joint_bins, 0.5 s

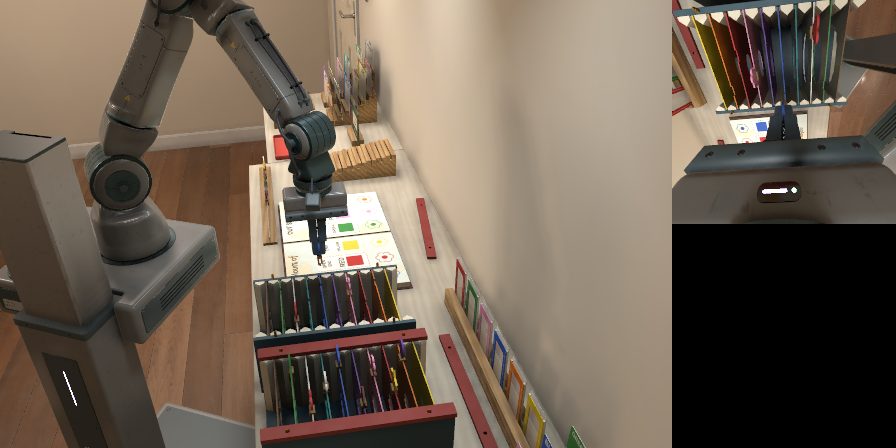R joints 44 26 -53 121 28 47 39, 75 -411 211, 0 0 -100, -45 89 0, 2. Torso joints 588. Base. Camera -811 -805 847, 79 32 -52, 34 -94 -5

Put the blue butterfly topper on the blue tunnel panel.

134 130 129 127 130 127 122 0 128 128 128 128
